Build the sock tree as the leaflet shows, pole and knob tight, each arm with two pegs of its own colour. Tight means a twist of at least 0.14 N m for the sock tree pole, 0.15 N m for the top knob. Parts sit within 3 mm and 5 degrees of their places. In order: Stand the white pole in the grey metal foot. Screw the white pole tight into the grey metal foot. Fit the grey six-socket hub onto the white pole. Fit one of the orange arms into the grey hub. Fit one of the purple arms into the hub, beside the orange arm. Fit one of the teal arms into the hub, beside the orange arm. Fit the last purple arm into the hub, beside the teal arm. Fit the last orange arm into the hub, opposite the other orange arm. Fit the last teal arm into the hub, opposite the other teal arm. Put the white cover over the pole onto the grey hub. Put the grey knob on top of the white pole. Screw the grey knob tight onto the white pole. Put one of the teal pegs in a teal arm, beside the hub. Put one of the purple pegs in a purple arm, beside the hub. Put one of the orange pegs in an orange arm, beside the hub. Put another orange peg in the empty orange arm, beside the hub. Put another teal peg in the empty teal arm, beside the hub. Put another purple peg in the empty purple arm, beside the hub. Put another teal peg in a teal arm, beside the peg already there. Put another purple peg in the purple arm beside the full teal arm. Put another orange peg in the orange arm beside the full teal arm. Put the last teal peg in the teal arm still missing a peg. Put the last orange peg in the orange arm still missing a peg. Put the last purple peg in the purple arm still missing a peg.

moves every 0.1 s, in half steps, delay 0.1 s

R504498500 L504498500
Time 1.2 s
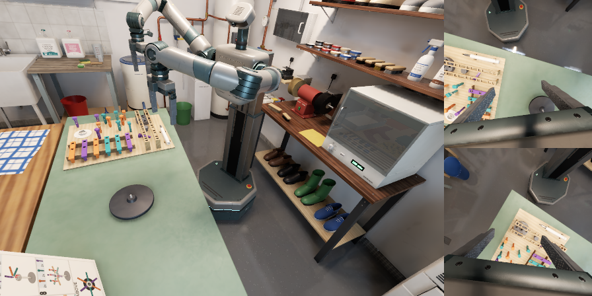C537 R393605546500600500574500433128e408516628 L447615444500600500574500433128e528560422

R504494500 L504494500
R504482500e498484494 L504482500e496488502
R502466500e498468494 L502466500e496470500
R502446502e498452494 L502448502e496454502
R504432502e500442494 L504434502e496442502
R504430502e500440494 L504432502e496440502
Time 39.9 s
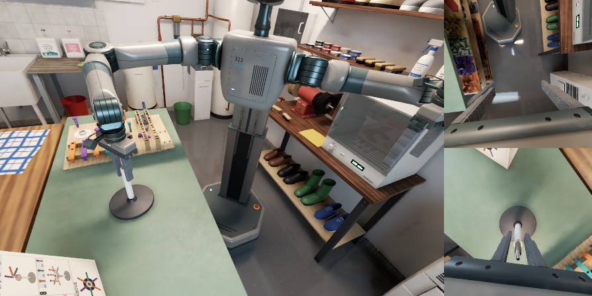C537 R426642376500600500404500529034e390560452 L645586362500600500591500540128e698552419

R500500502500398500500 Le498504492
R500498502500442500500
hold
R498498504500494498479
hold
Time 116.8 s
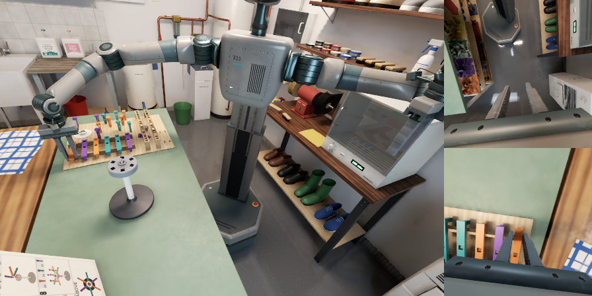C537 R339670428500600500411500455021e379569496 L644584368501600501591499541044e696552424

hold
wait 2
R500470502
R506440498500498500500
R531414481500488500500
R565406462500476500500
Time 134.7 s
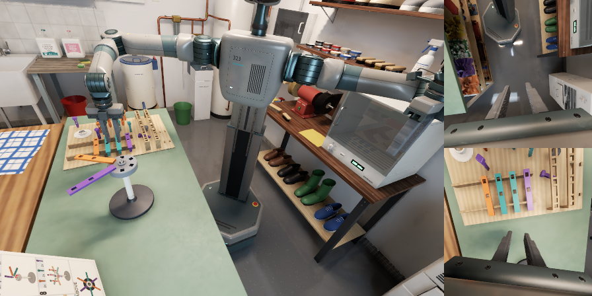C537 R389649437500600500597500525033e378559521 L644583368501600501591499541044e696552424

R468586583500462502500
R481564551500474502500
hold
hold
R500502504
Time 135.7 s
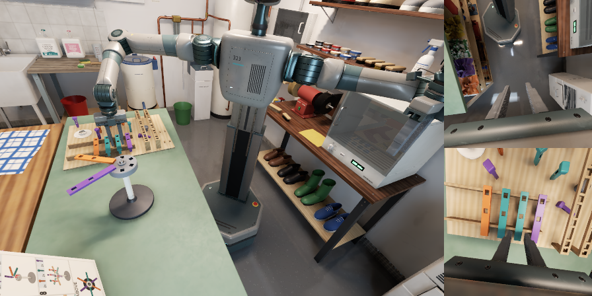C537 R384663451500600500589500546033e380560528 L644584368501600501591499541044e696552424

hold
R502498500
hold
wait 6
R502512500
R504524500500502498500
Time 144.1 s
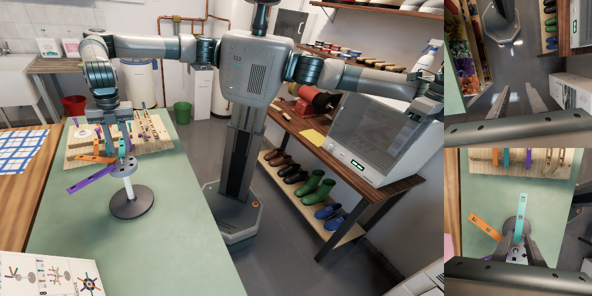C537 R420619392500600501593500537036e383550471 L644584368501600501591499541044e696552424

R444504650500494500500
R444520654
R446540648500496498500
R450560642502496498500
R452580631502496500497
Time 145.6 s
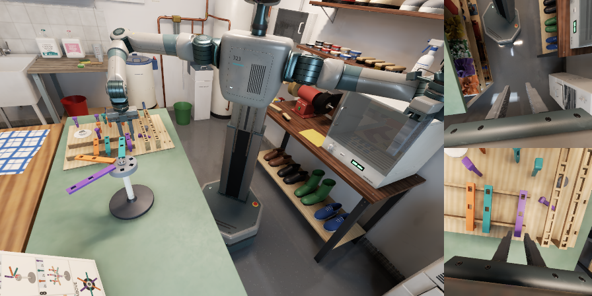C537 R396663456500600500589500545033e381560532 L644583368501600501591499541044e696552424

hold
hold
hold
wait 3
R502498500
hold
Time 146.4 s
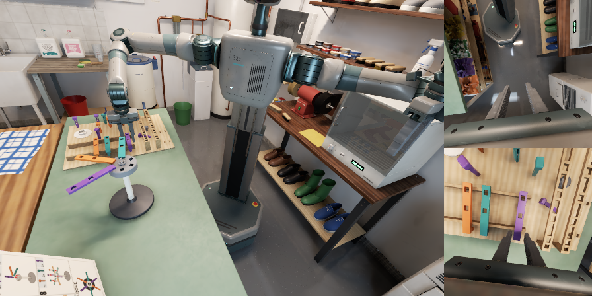C537 R396663457500600500589500545033e381560532 L644584368501600501591499541044e696552424

hold
hold
R500498502
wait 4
R500512500
R498526498
R498536498
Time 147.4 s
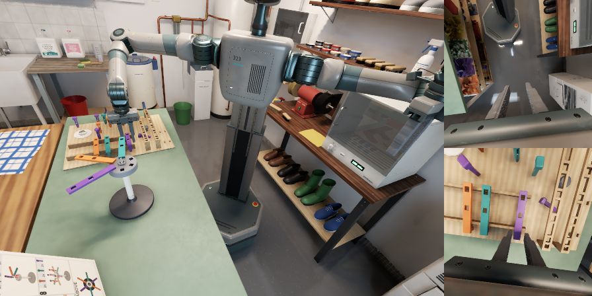C537 R396664456500600500589500545033e380560531 L644584368501600501591499541044e696552424

R498536500
R500526502
hold
hold
R502500502500500500480
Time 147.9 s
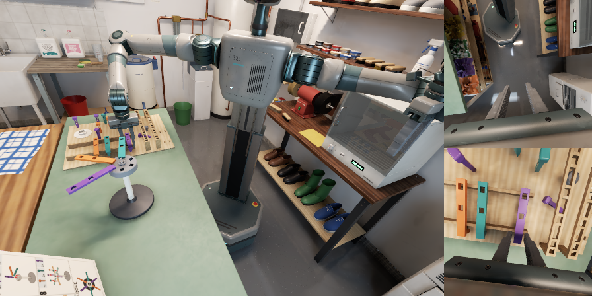C537 R396670456500600500589500545033e380562529 L644584368501600501591499541044e696552424

hold
hold
R500498500
hold
hold
R500470502
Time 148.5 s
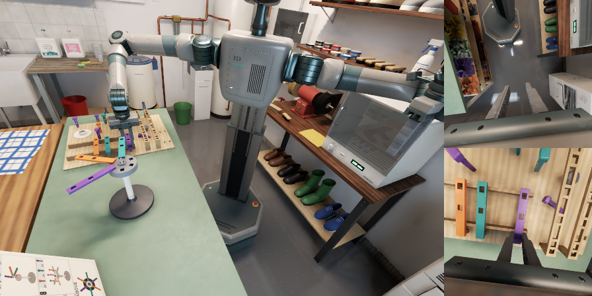C537 R396670456500600500589500545021e380562529 L644584368501600501591499541044e696552424

R502438500500502500500
R508400490500514502500
R515376474500528500500
R530364447500542500500e491482472
R542362425502550500500e484480436
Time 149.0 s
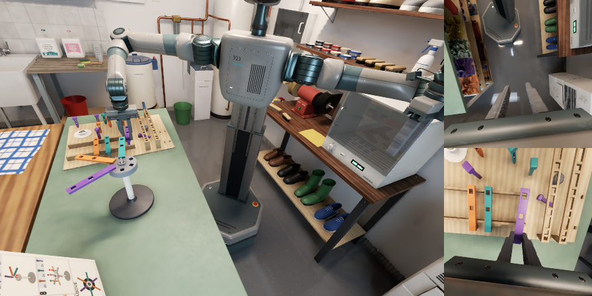C537 R398651452500600500594500534021e380559532 L644583368501600501591499541044e696552424

R551362406502554500500
R555364396502556500500
R559370390500556500500
R565378384500556500500
R570396376500556500500
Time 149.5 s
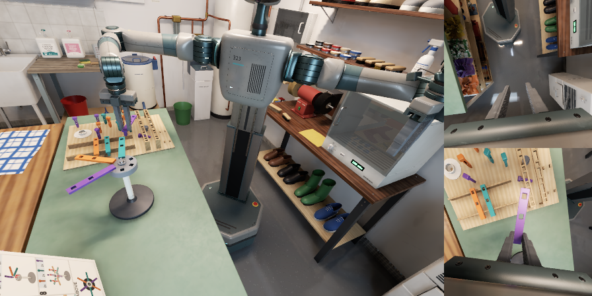C537 R408625431500600500600500496021e377554510 L644584368501600501591499541044e696552424

R576416366500556500500e511466330
R580444354500556500500e523464323
R584466348500556500500
R584484348498556500500
R580496356498554500500
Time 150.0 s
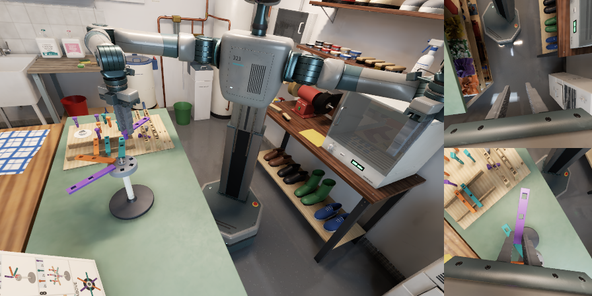C537 R424614402500600502591501458021e382548475 L644584368501600501591499541044e696552424

R565512384496546500500
R546526421498534500500
R523524459498520500500
R508516484
hold
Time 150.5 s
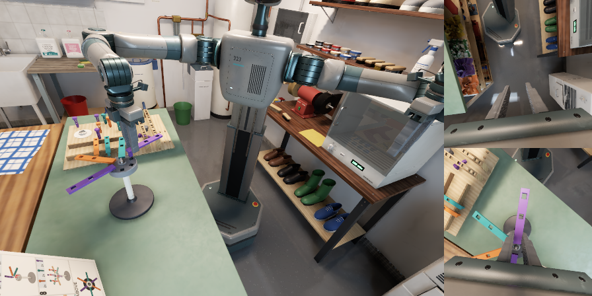C537 R433617385500600501579501438021e389549458 L644584368501600501591499541044e696552424

hold
hold
hold
hold
hold
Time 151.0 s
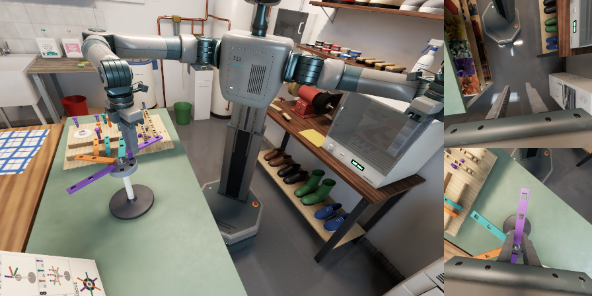C537 R433617385500600501579500438021e389549458 L644584368501600501591499541044e696552424

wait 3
R500506506
R500514508498500498500
R498520508
R498520506
hold
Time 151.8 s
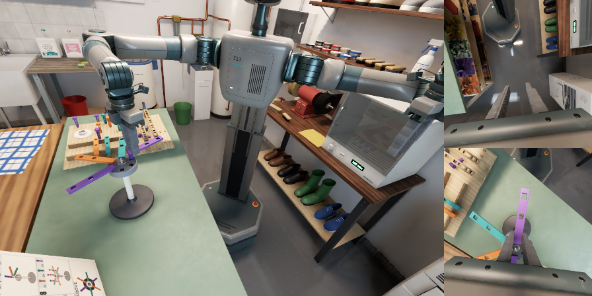C537 R433620386500600500579500438021e388551459 L644584368501600501591499541044e696552424

hold
hold
hold
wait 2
R500508504
R500516504
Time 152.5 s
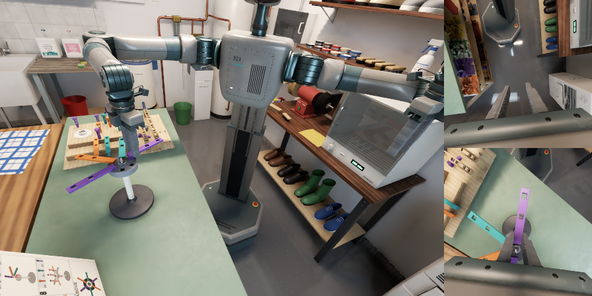C537 R433621386500600500579499438021e388551459 L644584368501600501591499541044e696552424

R500524504
R500524504
R498518504
hold
hold
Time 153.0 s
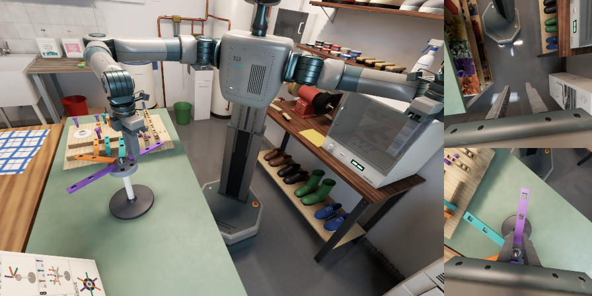C537 R433625386501600499579499438021e388554459 L644584368501600501591499541044e696552424

hold
hold
R498502504502500500515
hold
hold
hold
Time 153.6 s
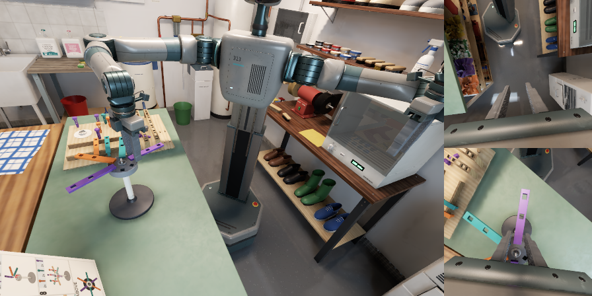C537 R433625386501600500579500438036e388554459 L644584368501600501591499541044e696552424

R500494502
R500470504
R492446508500496500500e496470508
R455446535498480500500e479472547
R412466567498464500500e463484589
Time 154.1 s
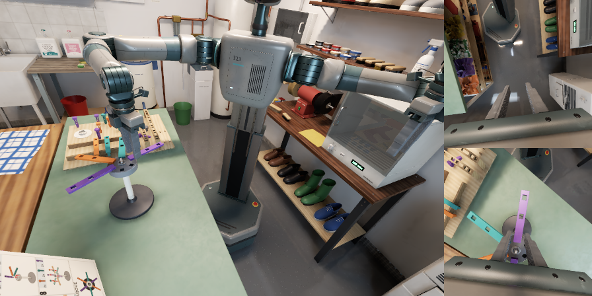C537 R432619387500600500580500441036e388550460 L644584368501600501591499541044e696552424

R377488596500452500500e452498627
R359498608500448500500
R353510610500446500500
R355522608500446500497
R361542604500446502500
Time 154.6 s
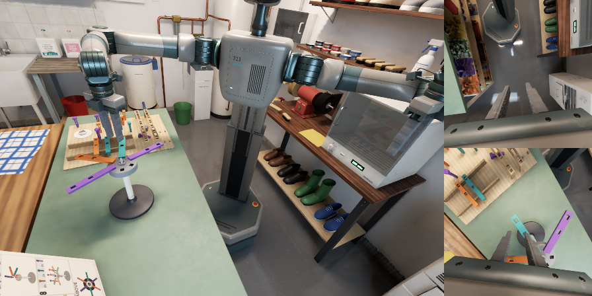C537 R402620408501600499597499475036e379552488 L644583368501600501591499541044e696552424

R367562602500446502500e487520618
R377584596500446502500
R383602589500444502500
R390616583500444502500
R394622579500444502500
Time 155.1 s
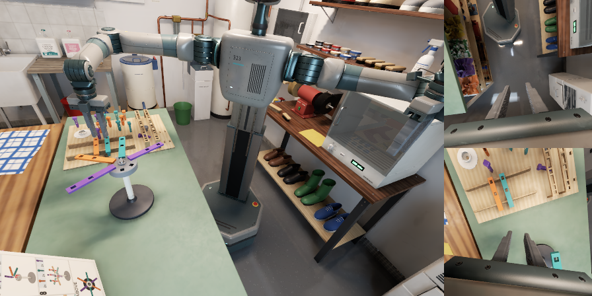C537 R380636425501600500600499510033e377557509 L644584368501600501591499541044e696552424

R400624575498446502500
R406622571498448502500
R428608556498456502500
R449586539498468502500
R475554523
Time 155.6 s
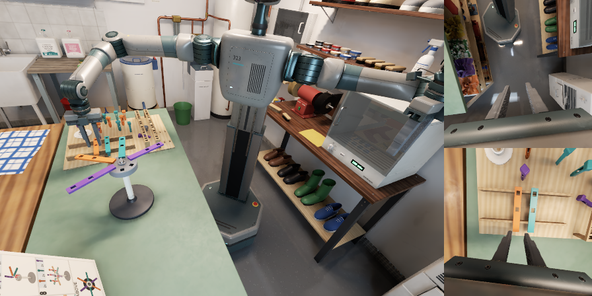C537 R363660438501600500591499542033e378562516 L644583368501600501591499541044e696552424

R488528510500492502500
R498508504
hold
hold
hold
hold
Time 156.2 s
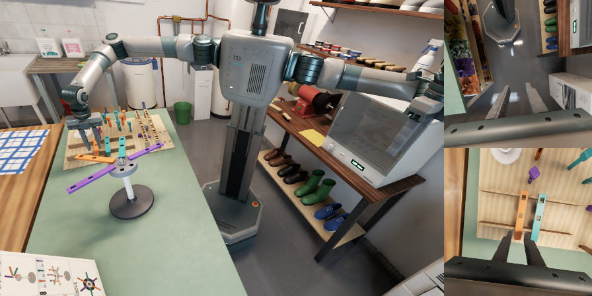C537 R361663439500600500589500545033e378563516 L644584368501600501591499541044e696552424

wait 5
R502512500
R502524500
R502534500
R502534500e500502486
R502524502e500500490
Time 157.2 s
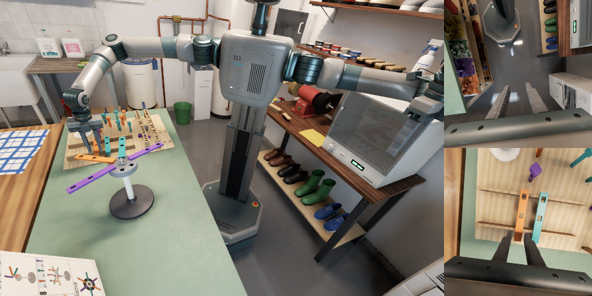C537 R362668439500600500589500545033e378564514 L644584368501600501591499541044e696552424

hold
hold
R500500502500498502480
hold
hold
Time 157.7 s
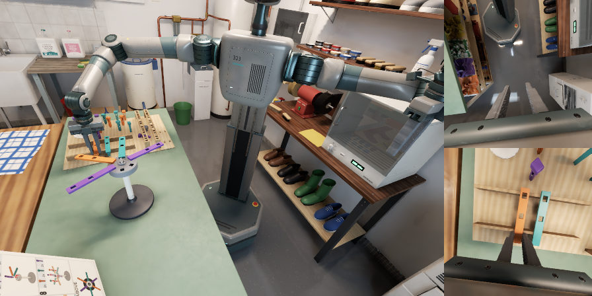C537 R362669439500600500589500546021e378564513 L644583368501600501591499541044e696552424

R502498502500500500500
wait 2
R500472502
R504444500500504500500
R522416485500522500500
R543402467500542500500
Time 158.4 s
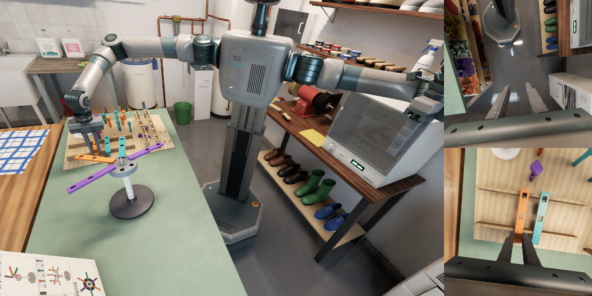C537 R362665438500600500590500545021e378562515 L644584368501600501591499541044e696552424

R568398446500562500500
R582396432500574500500
R592400425500582498500
R596400421500584498500e496476434
R598400421500586498500
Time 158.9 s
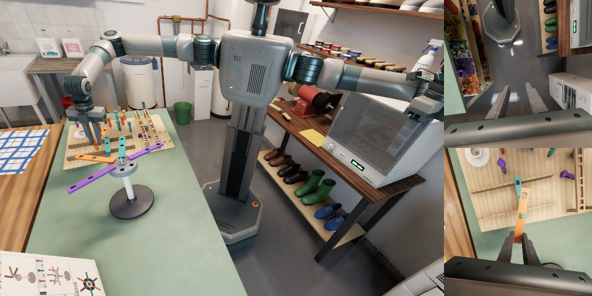C537 R376645426499600499600501501021e377559509 L644584368501600501591499541044e696552424

R598400423500586498500
R598400423500586498500
R598404423500586498500
R602412419502584498500
R606420415500584500500
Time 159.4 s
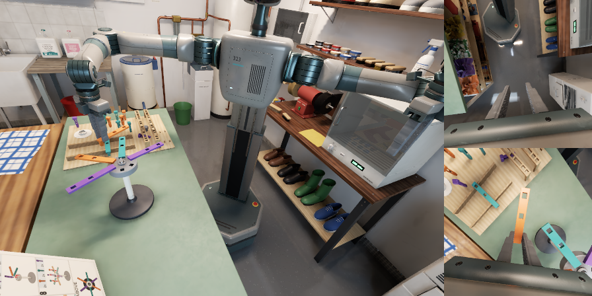C537 R395625410500600499583500444021e378553492 L644584368501600501591499541044e696552424

R611434411500584500500
R615444407500586500500e534468373
R619462407500586498500
R619476405500586498500
R617490405498586500500
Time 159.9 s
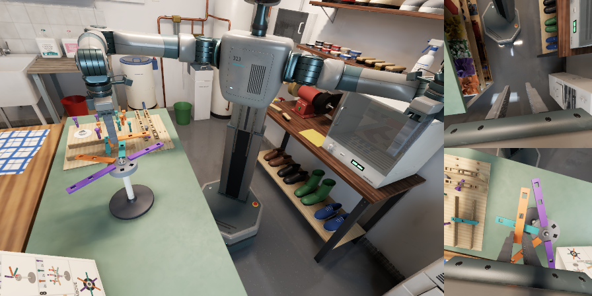C537 R418614391500600500538500407021e385548467 L644584368501600501591499541044e696552424

R611500409498582500500
R588514429498568500500
R563524452498550498500
R531522477498530498500e519508467
Re508502488
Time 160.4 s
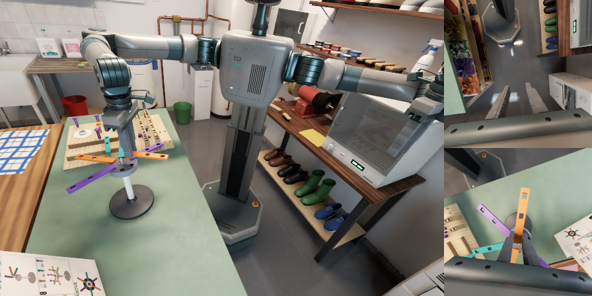C537 R437616375500600500489500401021e394549449 L644584368501600501591499541044e696552424

hold
hold
R500498502
hold
hold
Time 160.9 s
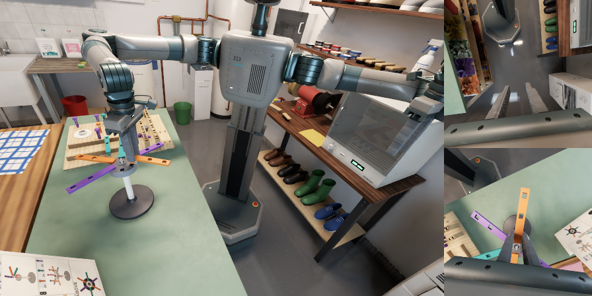C537 R438617375500600500486500401021e394548449 L644584368501600501591499541044e696552424

hold
hold
hold
hold
R498508502
R496518502
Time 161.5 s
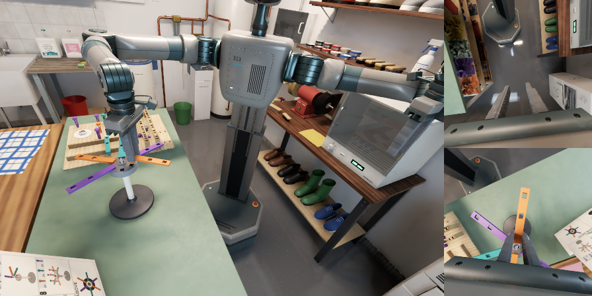C537 R438617375500600500486500401021e394548449 L644584368501600501591499541044e696552424

R494524502
R496522504
R496514504
hold
hold
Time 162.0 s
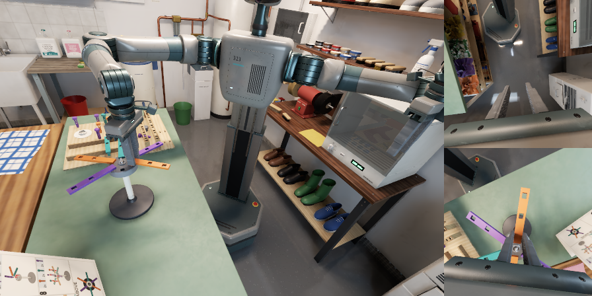C537 R437621375500600500486500401021e394550449 L644584368501600501591499541044e696552424

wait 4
R498498504
hold
hold
R498506504
R498516504
R498524504
R498524504
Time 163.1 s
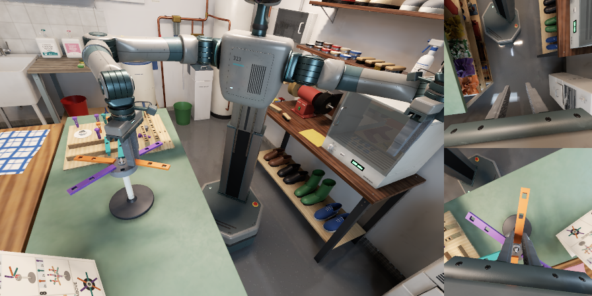C537 R437622375500600500486500401021e394552449 L644584368501600501591499541044e696552424

R498518504
hold
hold
hold
R498502502500500500515
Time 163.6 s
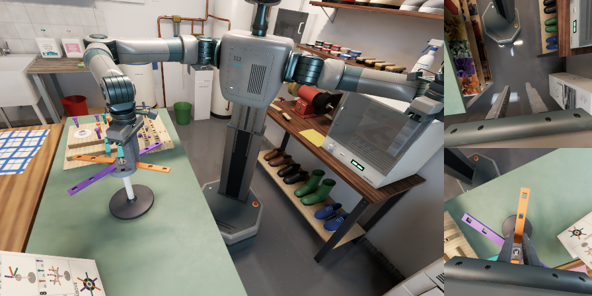C537 R437625375500600499486499401021e394553449 L644584368501600501591499541044e696552424

hold
R498502502
hold
R500492504
R500468504
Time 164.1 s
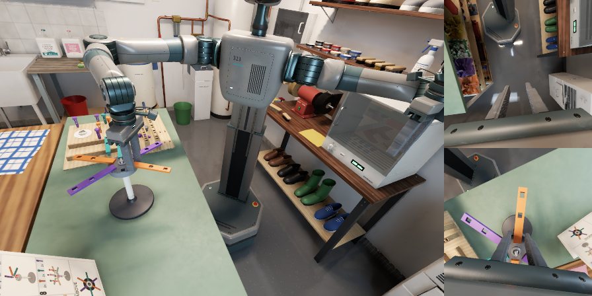C537 R437625375500600500486500401036e394553449 L644584368501600501591499541044e696552424

R494440510500502500500
R471426533500514500500
R444432564500526500500e464462567
R413454597500536500500
R391476617500540500500
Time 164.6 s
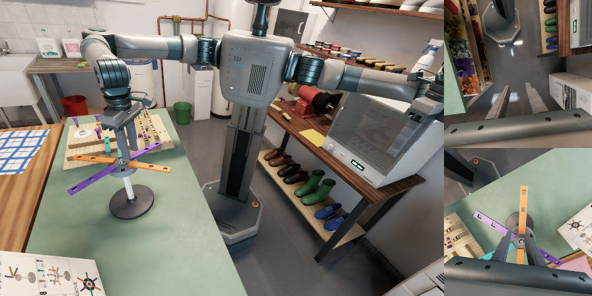C537 R428613385499600499473499404036e389547458 L644584368501600501591499541044e696552424

R382494629500542498500
R378506632502542498500
R380522632502542500500
R384540627502540500497
R392564623502540500500
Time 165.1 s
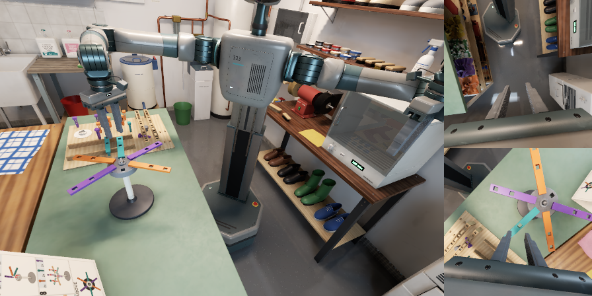C537 R404617410500600499447500416033e379550489 L644584368501600501591499541044e696552424

R397584615500542500497e490530630
R405604607500542500500e495528614
R409616599500542502500
R415626595500540502500
R419628590500540502500
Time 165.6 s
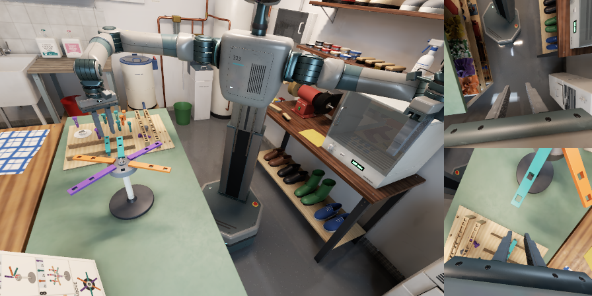C537 R387636429500600500426500432033e377556513 L644584368501600501591499541044e696552424

R421628588500542500500
R424622582500540500500
R442606566500532500500
R461584545500522502500
R481552523
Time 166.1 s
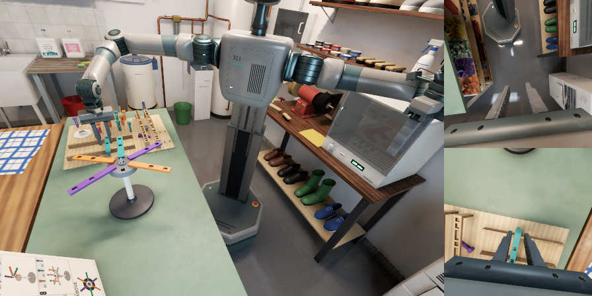C537 R373660444501600500412501453033e379560522 L644583368501600501591499541044e696552424

hold
hold
hold
hold
hold
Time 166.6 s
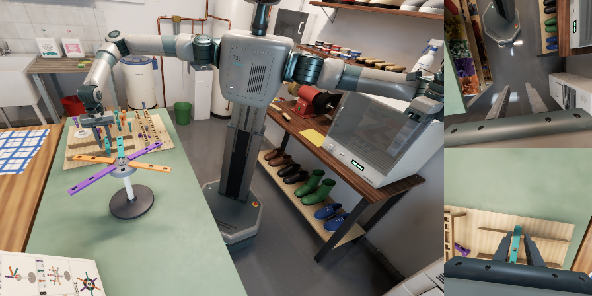C537 R372663445500600500411500454033e379561522 L644584368501600501591499541044e696552424

hold
R502498500
hold
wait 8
R504512504498502500500
R504526504
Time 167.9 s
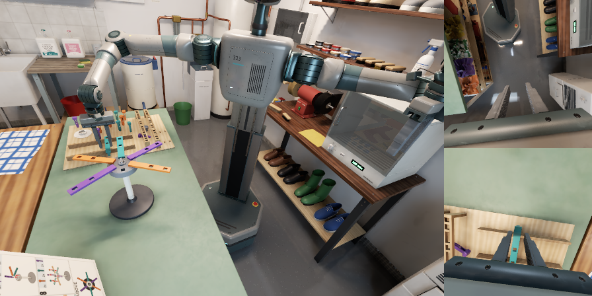C537 R373664444500600500411500455033e379561522 L644584368501600501591499541044e696552424

R504536504
R502536504
R502526502
hold
hold
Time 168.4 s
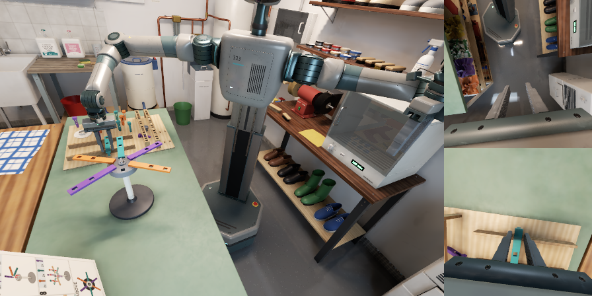C537 R373670445500600500411500455033e378563520 L644584368501600501591499541044e696552424

R502500502500500500480
hold
hold
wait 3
R500470502
R502444500500496500500
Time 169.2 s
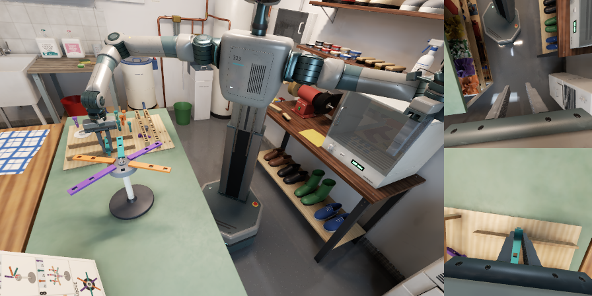C537 R373669445500600500411500455021e379563520 L644584368501600501591499541044e696552424

R510422486500480500500
R523418471500458500500e496478490
R537422453500436500500e495482468
R546428439500424500500
R552432430502418500500
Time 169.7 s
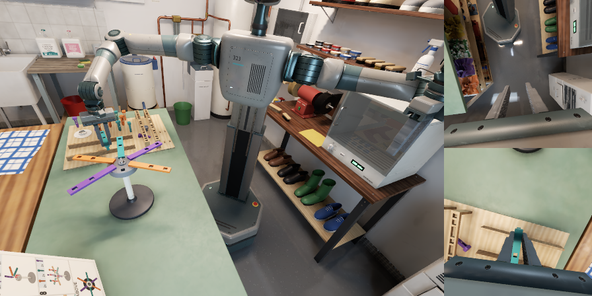C537 R378654438500600499427499431021e378559519 L644583368501600501591499541044e696552424

R554434428502416500500
R554432428500414500500
R554434430500414500500
R554432428500414500500
R554434428500414500500
